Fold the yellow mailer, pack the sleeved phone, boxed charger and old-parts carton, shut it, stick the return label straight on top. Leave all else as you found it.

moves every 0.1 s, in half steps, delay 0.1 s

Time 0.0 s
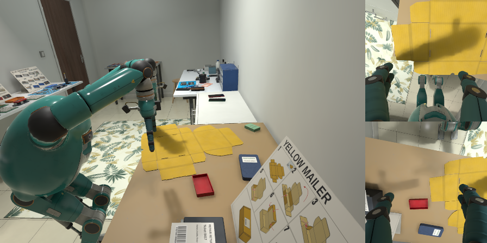C523 R468587418500600500486500599126t500425646i512574647m488574647e411551376 L456597524500600500514500401126t500575645i512426647m488426647e412549584

hold
R500494500 L500496500
R500484500e508504497 L500484500e506504501
R498468501e512500497 L499468498e508498502
R500458500e509484499 L500456500e504484499
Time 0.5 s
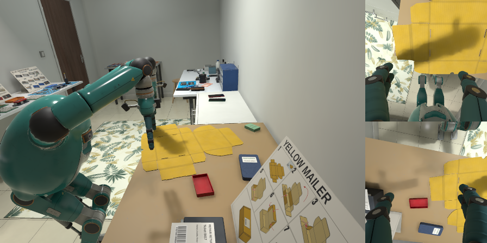C523 R468584418500600500486500599126t500425646i512574647m488574647e412551376 L456594524500600500514500401126t500575645i512426647m488426647e412549584

R500448500501500497500e508476502 L498448501502500499500e502476496
R497442499e508474505 L498442501501500497500e500470493
R497452499e506474506 L500452500e498470494
R500462500e505474504 L500462500e497472495
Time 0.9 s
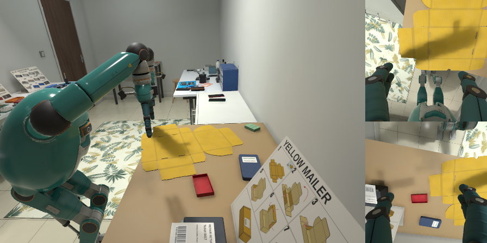C523 R467572418502600500486500599126t500425646i512574647m488574647e414546376 L455582524501600500514500401126t500575645i512426647m488426647e413544583

R500462500e502470503 L500462500e497468495
R500456500e501466504 L499456498e494462494
R498458501e501466504 L497456499e493462493
R500458500e499466506 L500458500e491460494
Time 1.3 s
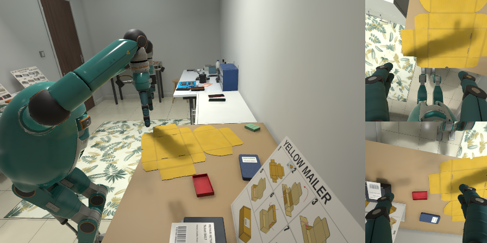C523 R467563418502600500486500599126t500425646i512574647m488574647e414540377 L455573524501600500514500401126t500575645i512426647m488426647e412537582

R500462500e499468506 L500462500e490462492
R500462500e497466507 L500462500e489464490
R500470500e494468506 L500470500e490470492
R503480501e497476507 L501482502e492480491
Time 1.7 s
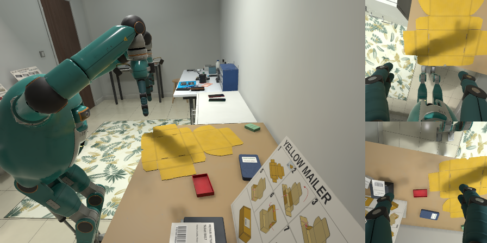C523 R467554418502600500486500599126t500425646i512574647m488574647e414532378 L455564524501600500514500401126t500575645i512426647m488426647e410528580

R506492501499500503500e494476506 L504492499499500503500e491482489
R504504499 L504504499e496494493
R503510501 L503512501
hold
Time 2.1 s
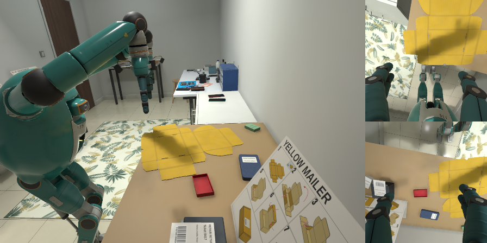C523 R468554418500600500486500599126t500425646i512574647m488574647e413527380 L456564524499600500514500401126t500575645i512426647m488426647e408525578

hold
R497494499
B500501498
B501506489
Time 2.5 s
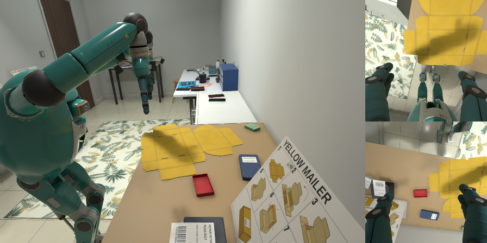C523 R468554418500600500486500599126t500425646i512574647m488574647e413528380 L456563524500600500514500401126t500575645i512426647m488426647e409526579

B502514474
B503522460
B503527451
B504528448
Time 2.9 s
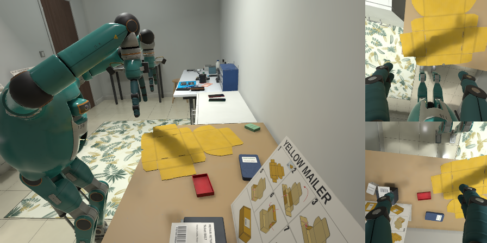C523 R461554413500600500495500600126t500425646i512574647m488574647e405528380 L459563520500600500505500400126t500575645i512426647m488426647e415525578

B504527451
B503522460
B502514473
B501506489
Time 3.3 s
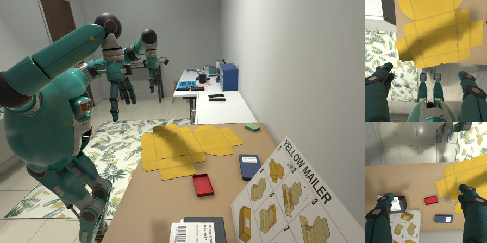C523 R450553408500600500509500600126t500425646i512574647m488574647e389528382 L462563514500600500491500400126t500575645i512426647m488426647e427525577

hold
hold
hold
hold
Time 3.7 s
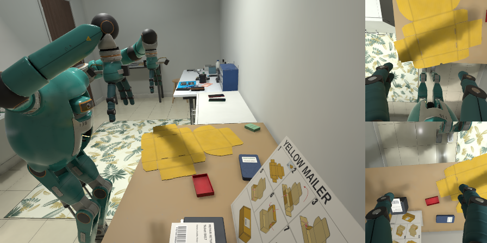C523 R449554407500600500510500600126t500425646i512574647m488574647e387528382 L462563513500600500490500400126t500575645i512426647m488426647e429525577

hold
R500500500
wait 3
L500500500
L499502496498500501500
L497502492494500502500
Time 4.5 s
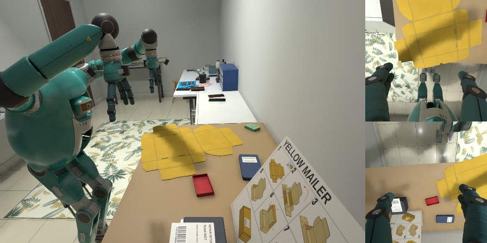C523 R449553407500600500510500600126t500425646i512574647m488574647e387528382 L462563513500600500490500400126t500575645i512426647m488426647e429525577

L496504486489500502500
L494506480487500502500e498500508
L490506473483500504500e496498512
L488504467477498505500e497502514
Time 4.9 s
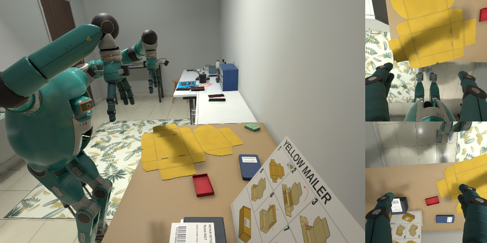C523 R449553407500600500510500600126t500425646i512574647m488574647e387528382 L461564510498600493490493401126t500575645i512426647m488426647e429526578

L485506462474498507500e498508516
L484502458469496508500e497508521
L482498454466494510500e499508520
L478494452464494511500e496510524
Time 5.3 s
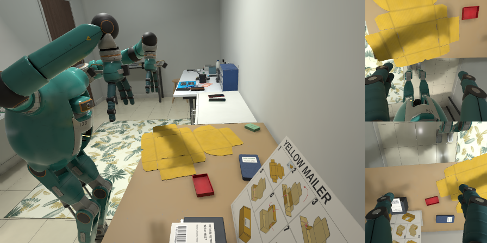C523 R449554407500600500510500600126t500425646i512574647m488574647e387528382 L458565501494596474493474404126t500575645i512426647m488426647e429527581

L478486448461492513500e495510522
L478478448458488516500e495510525
L478474448457486518500e494512528
L480468451454484521500e496514527
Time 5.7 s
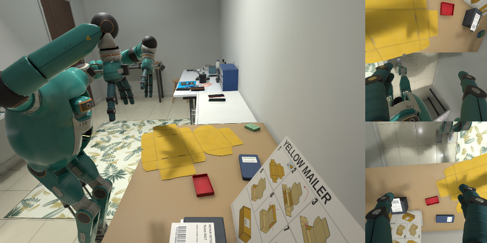C523 R449553407500600500510500600126t500425646i512574647m488574647e387527382 L454563491488586451502450413126t500575645i512426647m488426647e428529586

L486456452451480524500e492512532
L491448461453476526500e491512530
L497446466452474529500e490514533
L507440474450470530500e489512534
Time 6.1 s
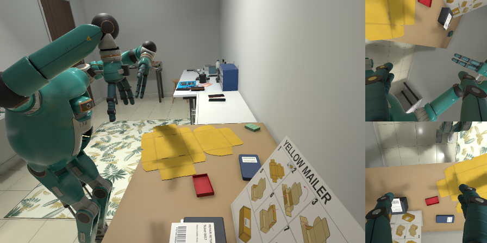C523 R449553407500600500510500600126t500425646i512574647m488574647e387528382 L449552478485558420527424440126t500575645i512426647m488426647e426532592

L519444485451466534500e489516534
L530440495453464538500e488512529
L538448504455462541500e488514529
L544456509456460543500e490514525
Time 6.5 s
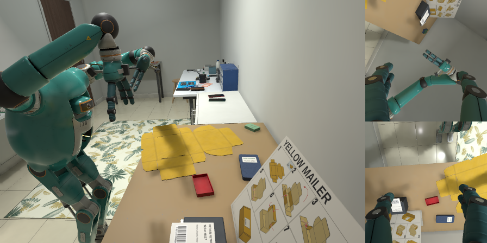C523 R449553407500600500510500600126t500425646i512574647m488574647e387528382 L453539474497523403558421479126t500575645i512426647m488426647e424534599

L548466514460458548500
L550482518463458553500
L551498519465460556500
L549518520468460561500e501518502
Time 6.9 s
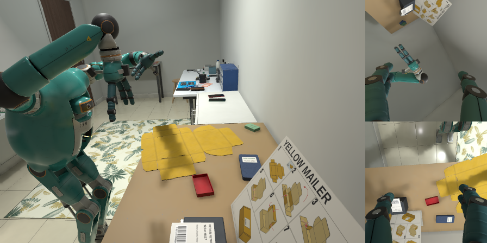C523 R449553407500600500510500600126t500425646i512574647m488574647e387528382 L464531477525497403582448523126t500575645i512426647m488426647e422536603

L547538524472458564500e503518501
L543556529478458562500e503518498
L537576535485458562500e503516498
L526580540491458559500
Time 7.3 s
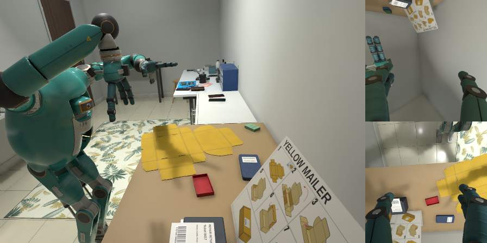C523 R449554407500600500510500600126t500425646i512574647m488574647e387528382 L475539483555498417583496555126t500575645i512426647m488426647e422541604

L516596547495458558500
L504600550500458555500
L492600553504460550500
L481596555507464548500e500514500
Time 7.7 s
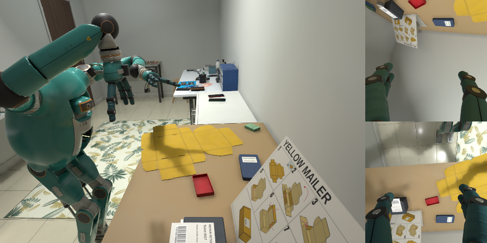C523 R449553407500600500510500600126t500425646i512574647m488574647e387528382 L479559493574524437556530577126t500575645i512426647m488426647e423543603

L474592555510466544500e502516499
L467584555513468539500e502510496
L461578554516470535500e503508498
L459566551515474531500e501506497
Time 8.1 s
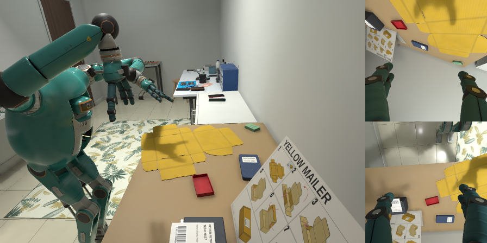C523 R449554407500600500510500600126t500425646i512574647m488574647e387528382 L474581506575553460522537590126t500575645i512426647m488426647e423546604

L460560548516478528500e502508499
L462546544515480523500e502506499
L463542538514484522500
L469528532511486517500
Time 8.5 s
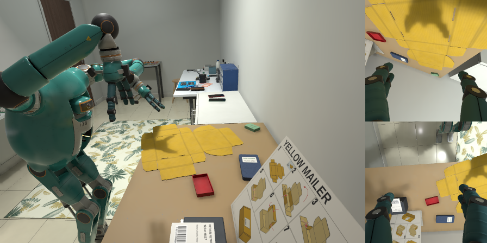C523 R449554407500600500510500600126t500425646i512574647m488574647e387528382 L465594517567571480498528596126t500575645i512426647m488426647e423548604

L474524529510488512500
L480518520509492511500
L489510512506496506500
L494504506502498503500
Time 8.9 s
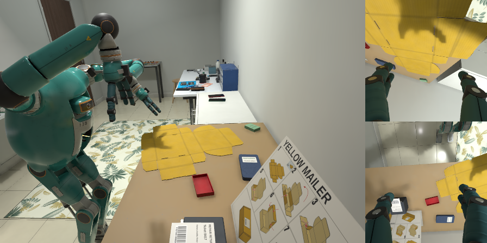C523 R449553407500600500510500600126t500425646i512574647m488574647e387528382 L458600524561579492488520597126t500575645i512426647m488426647e423548604

hold
hold
R512526526503496491500t500503500i500497500m500497500e491500494
R522550552507492481500t500512500i500489500m500489500e485506488
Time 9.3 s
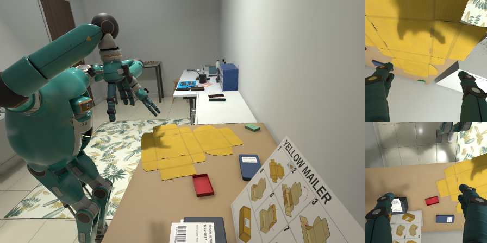C523 R449553407500600500510500600126t500425646i512574647m488574647e387528382 L458600525560580493486519597126t500575645i512426647m488426647e423548604

R525560560509490477500i500488500m500488500
R526560562509490477500t500510499i500489499m500489499
R526560562509488477500t500507499i500490499m500490499
R526560562511488476500t500506500i500491500m500491500
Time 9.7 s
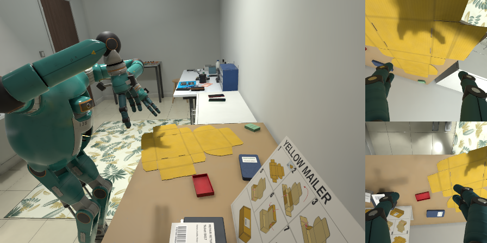C523 R455566419515599505503494600107t500437646i512561647m488561647e385531380 L458600525560580493486519597126t500575645i512426647m488426647e423548604

R525562560511490476500t500506500i500495500m500495500
R527562559509490477500i500499500m500499500
R527562559509490477500t500503501i500493500m500493500
R527564559509490477500t500499500i500498500m500498500
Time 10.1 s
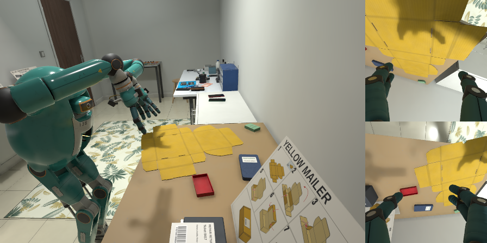C523 R462579433531594514493488599092t500444646i512554647m488554647e386538379 L458600525560580493487519597126t500575645i512426647m488426647e423548604

R527566559509490477500t500502500i500497500m500497500
R528566558511490476500t500516500i500490500m500490500
R528566558511490476500t500502500i500502500m500502500
R525560553507490478500i500503500m500503500
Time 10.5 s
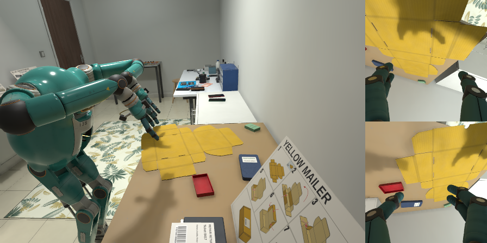C523 R467591444544587521484484597088t500445646i512550647m488550647e389547380 L458600525560580493487519597126t500575645i512426647m488426647e423548604

R516536532506494487500
R505512511
hold
hold
